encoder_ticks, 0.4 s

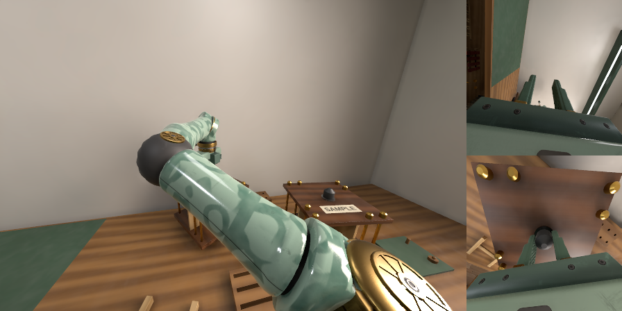R joints 128 -5 95 75 -74 -113 148, 548 -505 971, 1 -1 -100, -1 -100 1, 31. L joints 121 103 -107 97 -13 52 -19, 531 476 1007, 77 -63 0, 0 1 100, 34. Torso joints 168. Base. Head -60 18. Camera 194 -80 1244, 48 -83 -30, -87 -50 0
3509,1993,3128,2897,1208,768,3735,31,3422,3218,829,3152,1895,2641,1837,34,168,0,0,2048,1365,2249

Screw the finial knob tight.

3509,1994,3128,2895,1208,767,3731,43,3422,3218,829,3152,1894,2641,1837,34,168,0,0,2048,1367,2250
